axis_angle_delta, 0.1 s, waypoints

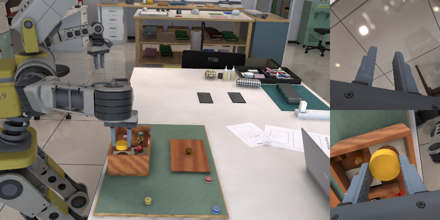R 305 -183 130, -1 0 -100, -93 38 0, 42. L 343 542 203, 0 0 -100, -91 -42 0, 25. Base. Camera 110 -1136 693, 32 85 -41, 94 -34 3

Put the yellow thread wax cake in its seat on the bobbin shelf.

right position: 0.2 1.0 -0.2; rotation: 0.02 -0.19 0.98 2.5; gripper: 3.8
left position: 0.0 0.0 0.0; rotation: 0.17 -0.03 0.99 0.7
base: 0.0 0.0 0.0
